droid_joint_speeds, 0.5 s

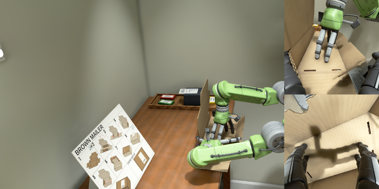R joints -23 9 55 44 51 -135 6, 539 -3 791, 2 0 -100, 38 93 1, 126, tips 18 -72 147, 18 74 147, -18 73 147, -18 -75 146. L joints 16 30 19 35 134 -152 58, 544 103 828, -20 -95 -25, -98 16 15, 126, tips 19 100 127, 18 -101 129, -18 -102 128, -18 102 129. Torso joints 608. Base. Camera 374 1415 1638, 34 -86 -38, -94 -32 -12

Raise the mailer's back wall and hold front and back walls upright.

[0.00, 0.00, 0.00, 0.00, 0.00, 0.00, 0.01, 0.08, 0.001, -0.004, -0.002, 0.000, -0.002, -0.002, 0.000, 0.002, -0.001, 0.000, 0.005, 0.001, 0.01, -0.07, -0.02, 0.11, -0.07, 0.08, -0.19, 0.00, 0.000, -0.007, 0.007, 0.000, -0.002, -0.002, 0.000, 0.000, 0.000, 0.000, -0.007, 0.004, 0.000, 0.000, 0.000, 0.000]
